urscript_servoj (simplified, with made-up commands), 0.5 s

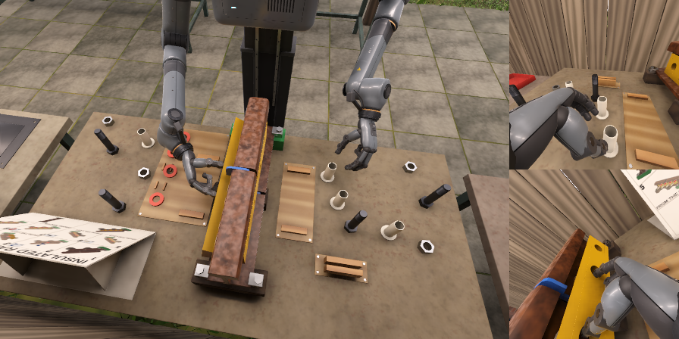R joints -11 20 -16 104 81 -36 23, 491 -69 115, 5 98 -19, 97 -9 -21, 53, tips 8 0 123, 28 95 126, 6 44 67, -14 55 109. L joints -49 43 -12 126 -5 -20 85, 345 305 100, 29 -47 -83, -86 -51 -1, 48, tips 17 -15 123, 26 -79 125, 6 -79 125, -13 -40 67. Torso joints 773. Base. Camera 840 87 795, -51 -8 -86, -15 99 0
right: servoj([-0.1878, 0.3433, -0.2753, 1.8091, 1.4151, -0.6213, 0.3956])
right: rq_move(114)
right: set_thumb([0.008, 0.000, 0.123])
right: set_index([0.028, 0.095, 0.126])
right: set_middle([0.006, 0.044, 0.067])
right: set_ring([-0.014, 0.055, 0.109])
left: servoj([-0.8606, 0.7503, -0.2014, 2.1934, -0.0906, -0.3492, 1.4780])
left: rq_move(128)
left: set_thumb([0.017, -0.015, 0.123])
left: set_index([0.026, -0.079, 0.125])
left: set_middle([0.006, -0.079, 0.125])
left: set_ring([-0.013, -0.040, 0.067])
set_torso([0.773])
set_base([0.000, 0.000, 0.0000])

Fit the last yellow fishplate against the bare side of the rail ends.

right: servoj([-0.1857, 0.3089, -0.3217, 1.8183, 1.3508, -0.5856, 0.4331])
right: rq_move(152)
right: set_thumb([0.020, 0.033, 0.123])
right: set_index([0.025, 0.061, 0.125])
right: set_ring([-0.013, 0.059, 0.112])
left: servoj([-0.8650, 0.7476, -0.2001, 2.1933, -0.0929, -0.3442, 1.4769])
left: rq_move(129)
left: set_thumb([0.017, -0.015, 0.124])
left: set_index([0.026, -0.079, 0.124])
